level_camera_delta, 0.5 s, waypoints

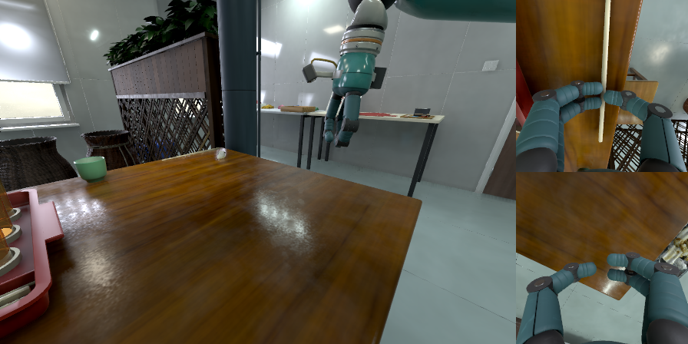R 145 82 360, -10 100 2, 17 0 99, 13, tips 0 -16 129, 12 14 130, -12 15 130. L -644 198 311, 0 100 1, -74 0 67, 1, tips 0 11 129, 12 -7 130, -12 -7 131. Base. Head 0 21. Camera 955, 0 35 94, 100 0 0

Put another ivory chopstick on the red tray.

R500500500500500499499t500500500i500499500m500499500 L515425499500500500499t500497498i500501499m500501499 B500500499 E500500
